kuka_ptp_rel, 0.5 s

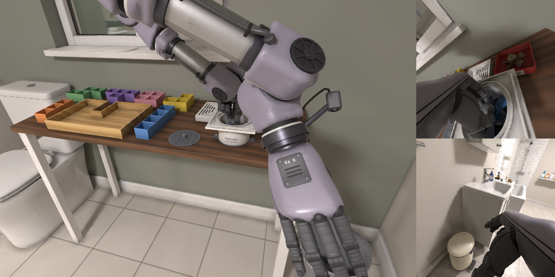R joints 38 -17 21 113 48 -52, 605 -69 133, 41 15 -90, 35 -94 0, 96, tips 15 -12 123, 26 105 124, 5 106 125, -16 106 122, -40 102 103. L joints 2 -4 59 -33 -86 136, 304 330 67, -1 -1 -100, 58 -82 0, 18, tips 15 -29 124, 22 -63 125, 5 -61 125, -11 -40 61, -27 -37 55. Torso joints 774. Base. Camera 553 -344 427, -40 76 -51, 90 44 -3

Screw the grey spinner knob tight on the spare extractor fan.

R: PTP_REL {A1 -0.26, A2 0.04, A3 0.51, A4 0.15, A5 0.06, A6 -0.35}
L: PTP_REL {A1 -16.48, A2 2.02, A3 13.34, A4 -12.55, A5 35.92, A6 -42.39}
L: GRIP(3.7)
L: SET_thumb({thumb_x 0.3, thumb_y -1.3, thumb_z -0.6})
L: SET_ring({ring_x -0.1, ring_y -1.7, ring_z -3.0})
L: SET_little({little_x -0.1, little_y -1.1, little_z -2.2})
